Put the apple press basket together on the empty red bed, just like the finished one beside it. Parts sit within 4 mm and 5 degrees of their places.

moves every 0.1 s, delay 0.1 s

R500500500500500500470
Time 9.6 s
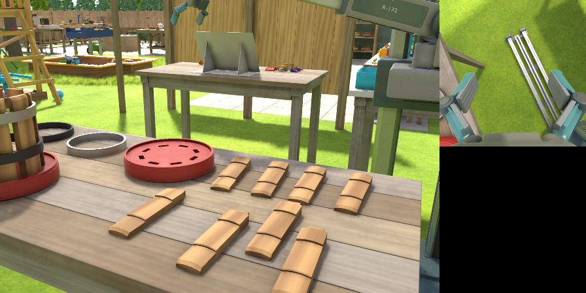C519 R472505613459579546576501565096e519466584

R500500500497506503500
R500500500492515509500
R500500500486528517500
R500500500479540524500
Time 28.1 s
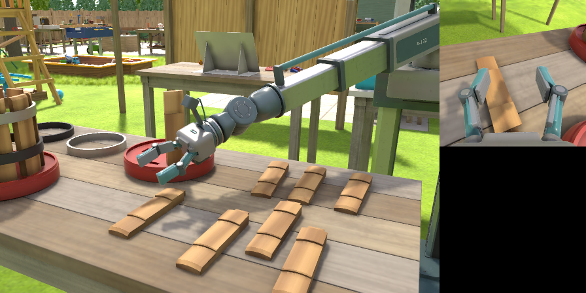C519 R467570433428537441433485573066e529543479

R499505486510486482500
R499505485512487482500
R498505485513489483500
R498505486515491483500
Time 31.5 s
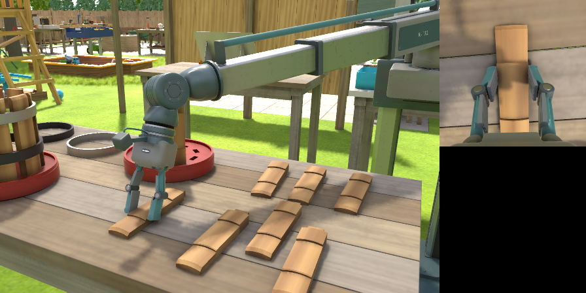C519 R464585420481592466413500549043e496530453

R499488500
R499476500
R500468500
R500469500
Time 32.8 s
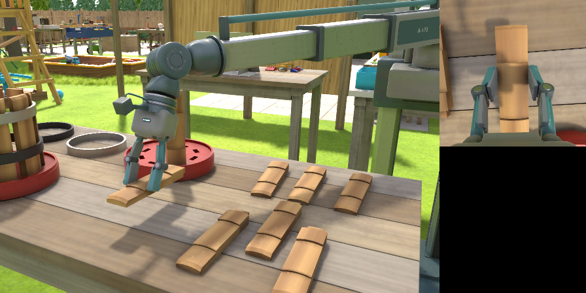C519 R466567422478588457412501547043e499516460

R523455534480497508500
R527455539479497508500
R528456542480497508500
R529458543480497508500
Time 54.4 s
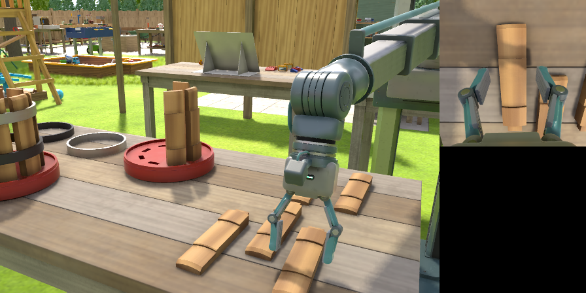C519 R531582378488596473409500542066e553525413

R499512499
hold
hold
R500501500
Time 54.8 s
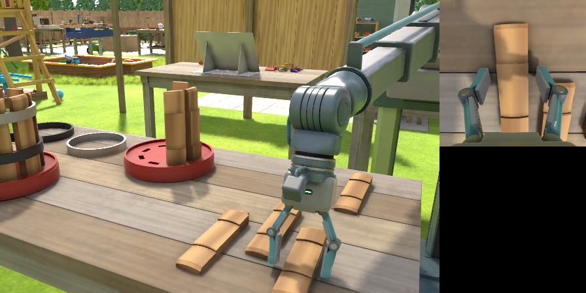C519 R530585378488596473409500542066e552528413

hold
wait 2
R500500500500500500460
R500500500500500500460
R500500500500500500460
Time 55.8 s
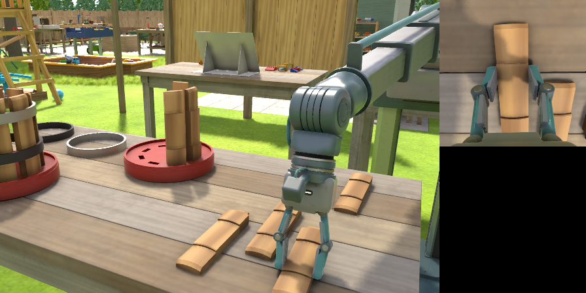C519 R530585378488596473409500542043e552528413

R500500500500500500490
R500493500500500500490
R500481500
R500471500
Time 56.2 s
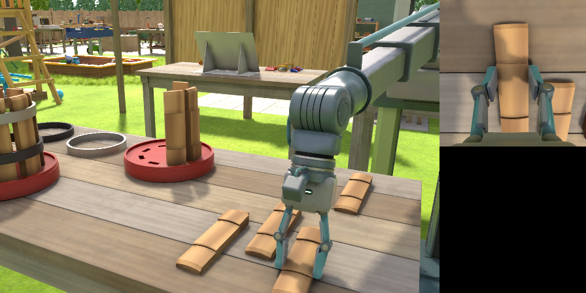C519 R530583378488596473409500542043e553526413

R500468500
R500475500
R500485500
hold
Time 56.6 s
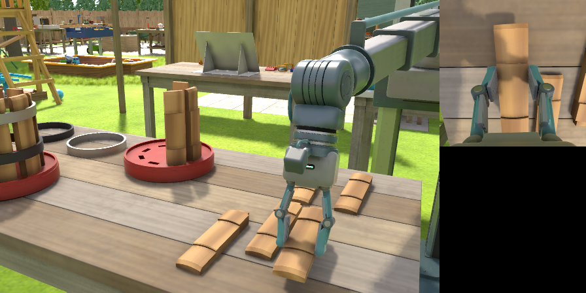C519 R530574378488596473409500542043e553518413

hold
hold
R504489500497496499500
R509476501494491497500
R517462502491487495500
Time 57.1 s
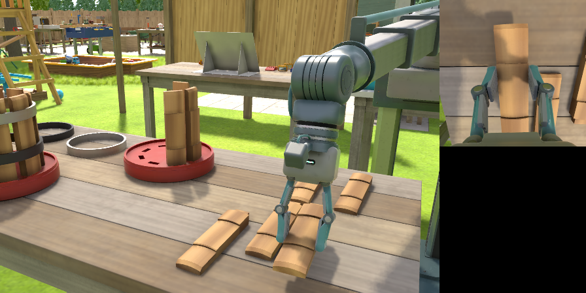C519 R531572378489595471408501540043e553515415

R525455502490484494500
R532451502488483494500
R535450502488482494500
R537450503487482493500
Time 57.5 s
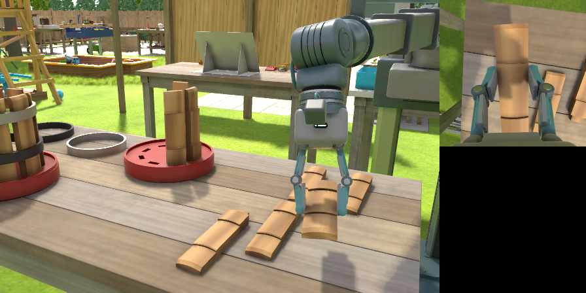C519 R540557378501591459403511522043e555504422

R537450504487482493500
R537450504487482493500
R537451504487482493500
R537451504487482493500
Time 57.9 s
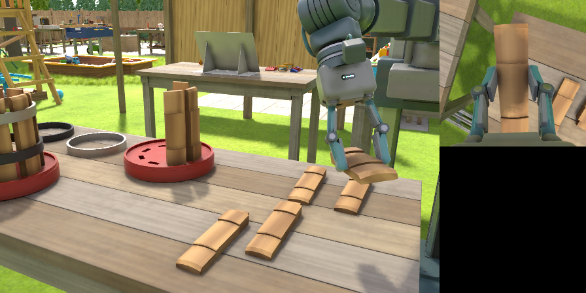C519 R552540380518583448402520498043e558493430

R537452504487482493500
R537451504487482494500
R537451504487482494500
R536453504488482494500
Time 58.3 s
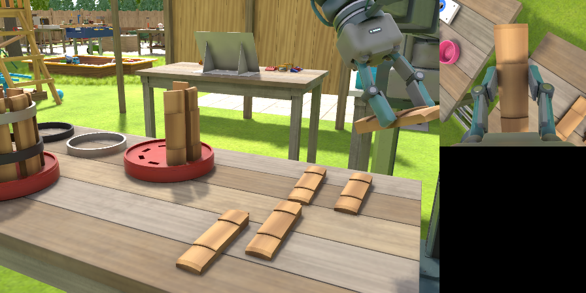C519 R565523381536573441407525474043e561483434

R534456504489483494500
R529463504490486494500
R522471503492489496500
R513483502495493497500
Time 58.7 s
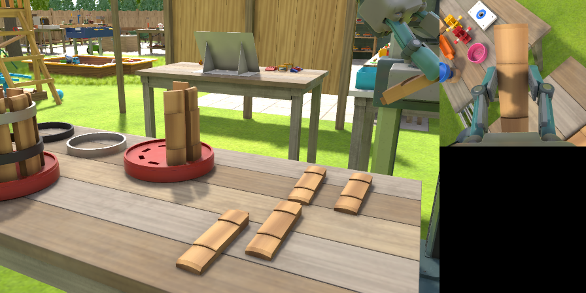C519 R576508383552562441415526454043e563477435

R506492501
hold
hold
hold
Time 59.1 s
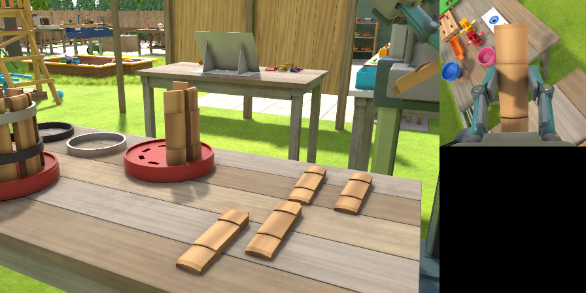C519 R579505383555559441418526449043e563476435

B500499500
B500494500
B500488500
B500481500
B500475500
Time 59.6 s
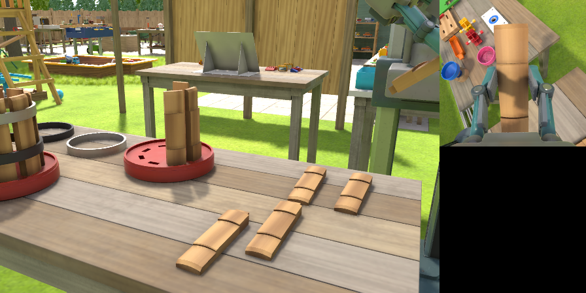C519 R576505384555559441418526449043e559476437

B499469501
B499463501
B500457501
B500452501
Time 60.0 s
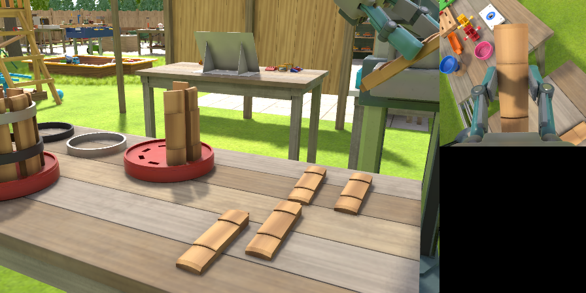C519 R564505390555559441418526449043e546476444

B499447501
B499443501
B499439501
B499435501
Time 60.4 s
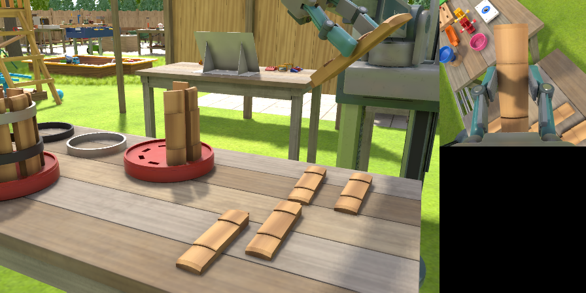C519 R544505400556559442418526449043e525476454

B499432501
B498429501
B498427501
B499425501
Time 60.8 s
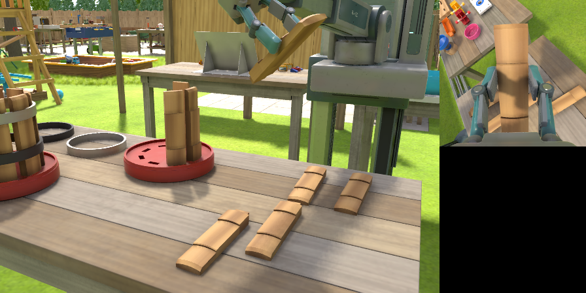C519 R519506413556559442418526449043e500476467

B499424501
B498424501
B498424501
B498424501
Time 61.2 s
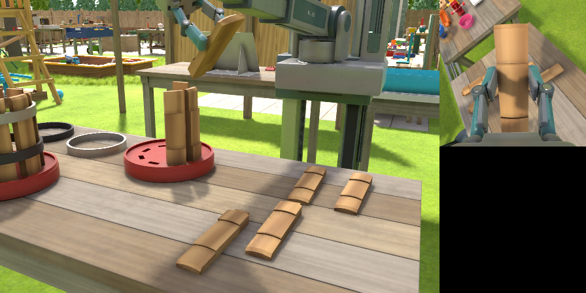C519 R491505427556559442419526448043e471476481

B498425501
B498427501
B499430501
B499432501
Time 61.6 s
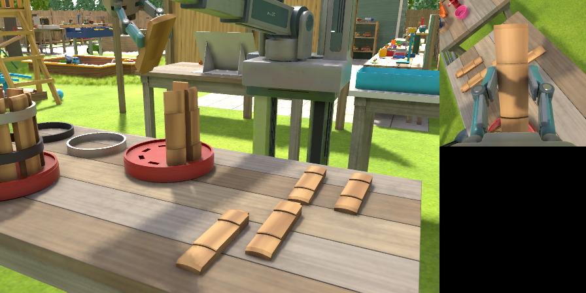C519 R464505441556559442419526448043e444476494

B498436501
B498439501
B498443501
B498448501
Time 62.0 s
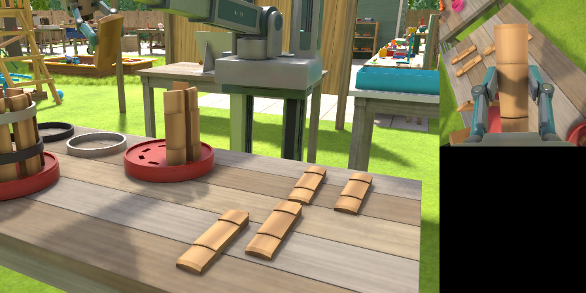C519 R441505452556559442419526448043e421476505

B499453501
B499458501
B499464500
B499470500
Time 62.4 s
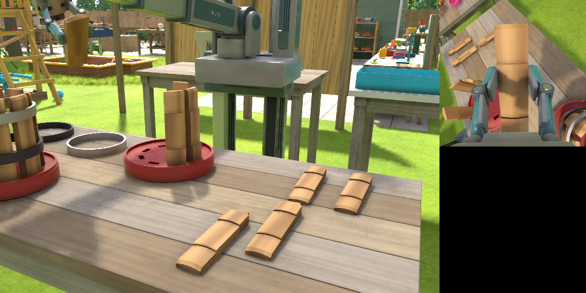C519 R424506460556559443419526448043e405476513

B499476500
B499482501
B500489500
hold
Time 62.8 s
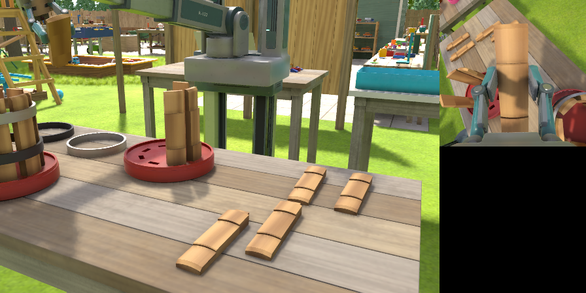C519 R415505465557559442419526448043e398476517

hold
hold
hold
hold
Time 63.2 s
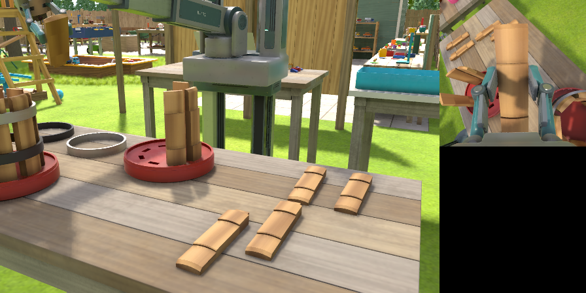C519 R415505465556559442419526448043e398476517

hold
hold
R504506507496498497500
R509514514492496495500
R514522523488494491500
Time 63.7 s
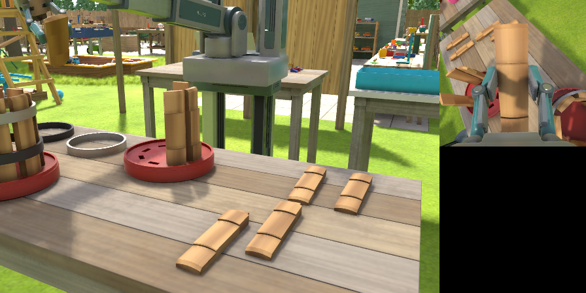C519 R416506466558557442420526446043e398479519

R517526527486493490500
R519528530484492488500
R520529531483491488500
R520530532483491488500
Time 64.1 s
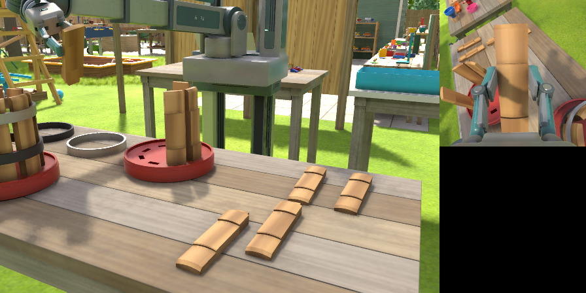C519 R421515475569539439428525435043e399497530

R520530531483491488500
R520530531483492488500
R519529531483492488500
R520529531483492488500
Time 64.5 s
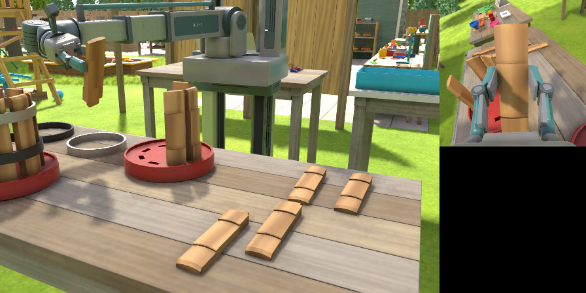C519 R428526486579516441439520424043e401518539

R520529531483492488500
R520529531483492488500
R520529529483492489500
R521528525483492489500
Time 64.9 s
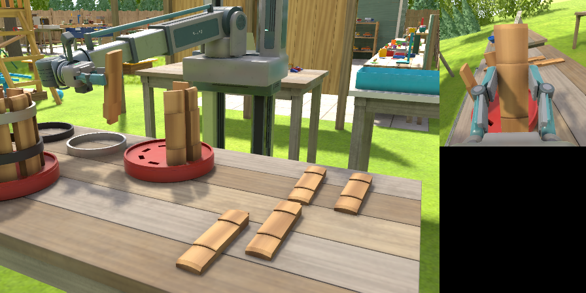C519 R435536496585492447448512415043e404538545

R523526519484492489500
R525522509488494491500
R526518499492496494500
R524516493
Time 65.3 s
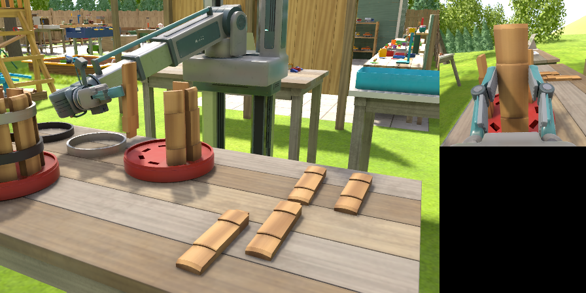C519 R443544502586473457456502410043e411553544

R520515492498499499500
R513512494
hold
hold
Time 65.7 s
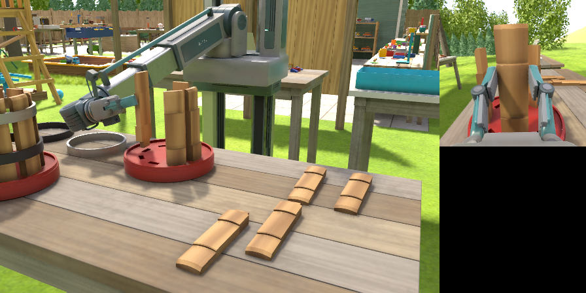C519 R450549500586470459457501410043e415558541

hold
hold
R500502500
R500504500
R500507500
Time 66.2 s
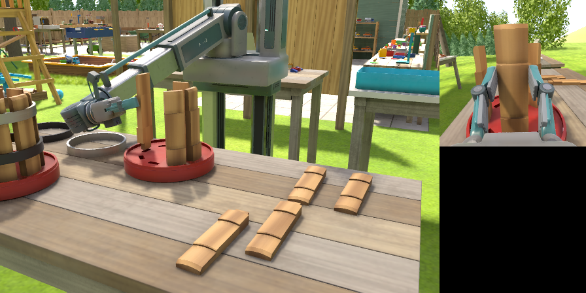C519 R450550500586470459457501410043e415558541

R500508500
R500509500
R500510500
R500511500
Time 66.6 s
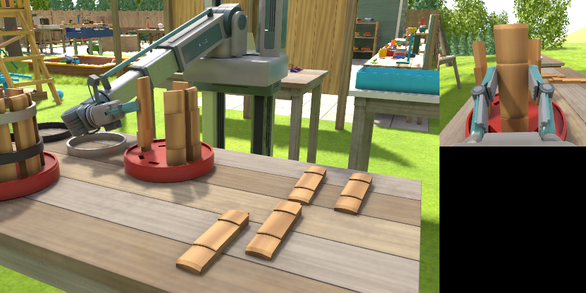C519 R450553500586470459457501410043e415561541

R500511500
R500508500
hold
hold
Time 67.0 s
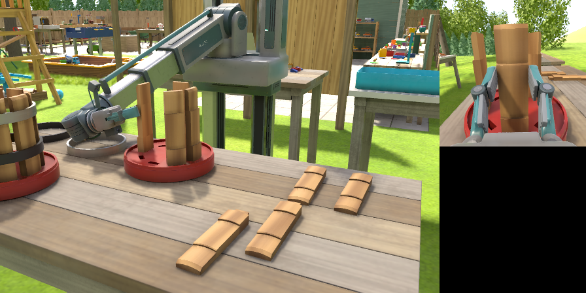C519 R450556500586470459457500410043e415563541

R500501500500500501511
hold
hold
hold
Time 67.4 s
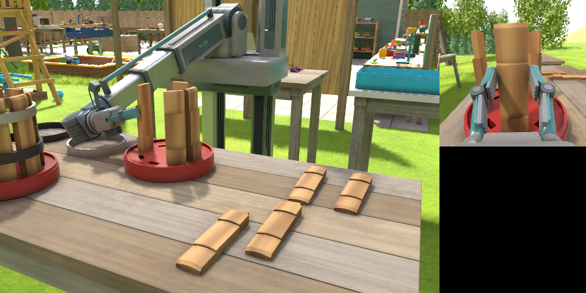C519 R450556500587471459457500410054e415563541

hold
hold
R489494506
R478489511500499501480
R474484513497499506500
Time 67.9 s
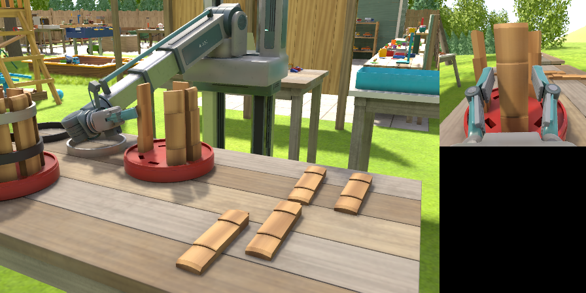C519 R448555500587471459457500410054e412562542

R479483510495498512500
R488480507493498517500
R492477505492497520500
R495475504492496522500
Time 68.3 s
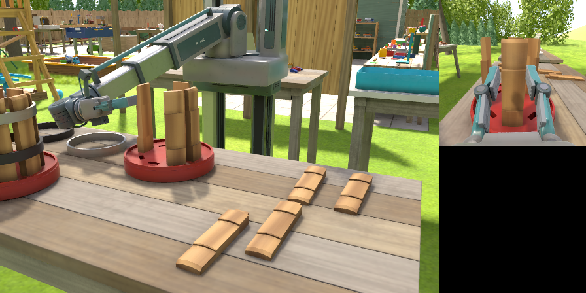C519 R441549504591482462460489409034e405550543

R497476503492496522500
R500478502493495522500
R501480501493495522500
R502482500494494522500
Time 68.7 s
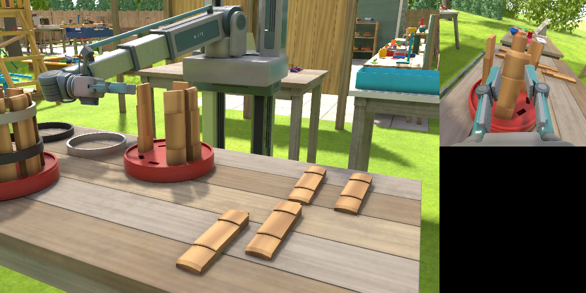C519 R440541505595503468470471409034e403532541

R502484500494494522500
R503487499495493522500
R504489499495493522500
R505490498495492522500
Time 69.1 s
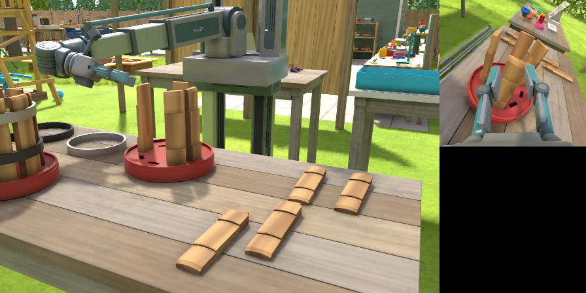C519 R441536505593526474487459410034e405517538

R507491498496491521500
R508493498496490521500
R508494498497489521500
R509495497497489521500
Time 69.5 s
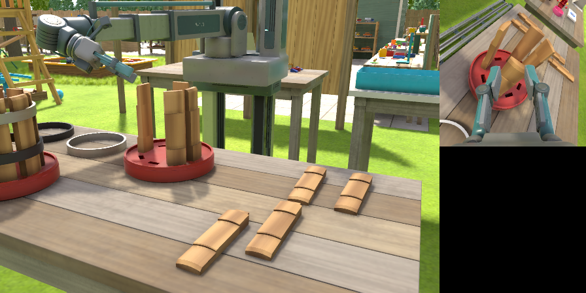C519 R443533504586548482508454412034e411504533

R509496497497489520500
R509497496497488520500
R508497497497488520500
R508497496497488520500
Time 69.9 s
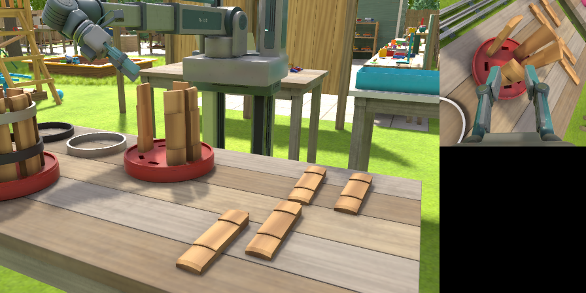C519 R446531503573567491531455416034e420493528

R507497497497488520500
R507498496497487520500
R506498496497487520500
R506497496497487520500
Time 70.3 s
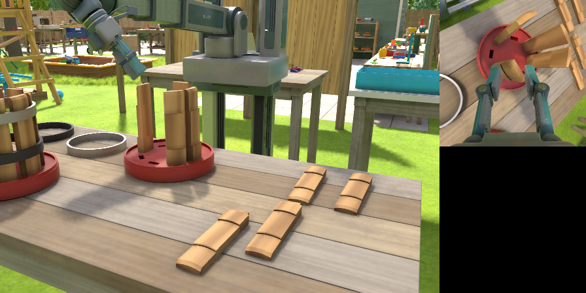C519 R449531502556583498553462424034e431486524

R505497496497487520500
R505497496497487520500
R505497495497487519500
R505497496497486519500
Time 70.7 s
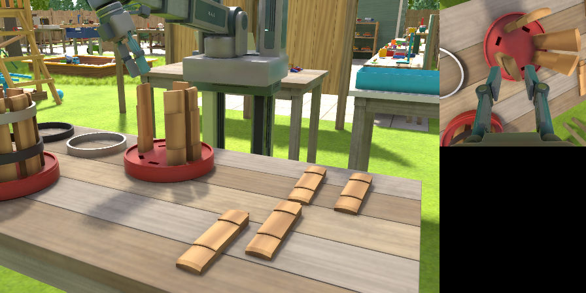C519 R451530500535594502572475435034e443480521

R504498495496486519500
R504500496496486518500
R504502496497487517500
R502503497498489515500
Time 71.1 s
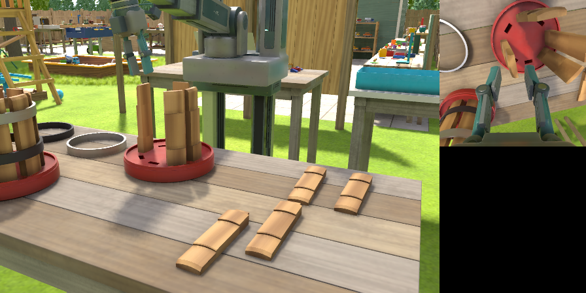C519 R452529499513599502585490449034e455477521

R501503498498492512500
R500502499499495507500
hold
hold
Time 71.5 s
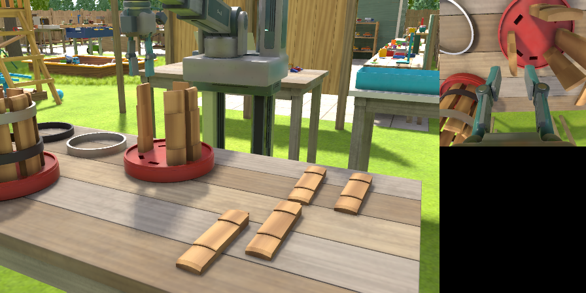C519 R453530498500600500590500457034e461478521

hold
R501511500499501500500
R501522500
R501529500
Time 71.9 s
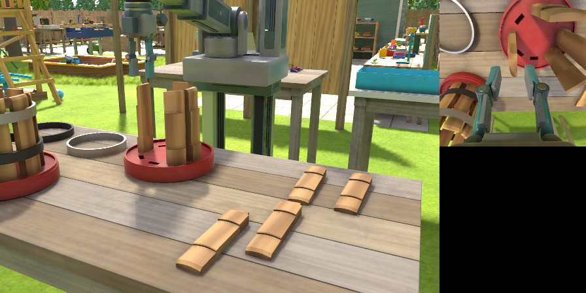C519 R453533498499600500590500457034e461480522

R500528500
R500523500
R500519500
hold
